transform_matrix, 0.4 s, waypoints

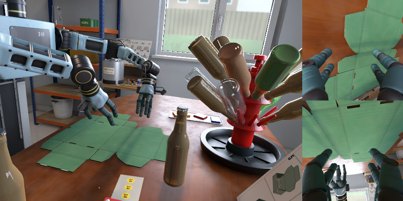R 473 -72 861, -1 57 -82, -99 8 7, 79, tips 19 -51 135, 19 44 136, -19 44 136, -19 -44 136. L 570 140 811, 3 -47 -88, 10 -88 47, 82, tips 19 48 131, 19 -50 131, -19 -50 131, -19 50 131. Base. Camera 811 -697 1136, -23 93 -29, 96 26 7
right matrix: -0.100 -0.995 -0.010 0.473 -0.816 0.076 0.573 -0.072 -0.569 0.065 -0.820 0.861; gripper: 0.079; thumb: 0.019 -0.051 0.135; index: 0.019 0.044 0.136; middle: -0.019 0.044 0.136; ring: -0.019 -0.044 0.136
left matrix: 0.995 0.098 0.035 0.570 0.102 -0.876 -0.471 0.140 -0.016 0.472 -0.881 0.811; gripper: 0.082; thumb: 0.019 0.048 0.131; index: 0.019 -0.050 0.131; middle: -0.019 -0.050 0.131; ring: -0.019 0.050 0.131
base: 0.000 0.000 0.000

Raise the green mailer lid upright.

right matrix: -0.010 -1.000 -0.002 0.513 -0.776 0.006 0.631 -0.030 -0.631 0.007 -0.776 0.811; gripper: 0.107; thumb: 0.019 -0.062 0.131; index: 0.019 0.062 0.132; middle: -0.019 0.062 0.132; ring: -0.019 -0.062 0.132
left matrix: 0.997 0.069 0.043 0.589 0.081 -0.848 -0.524 0.124 0.000 0.526 -0.851 0.779; gripper: 0.041; thumb: 0.019 0.027 0.112; index: 0.019 -0.028 0.112; middle: -0.019 -0.028 0.112; ring: -0.019 0.028 0.112
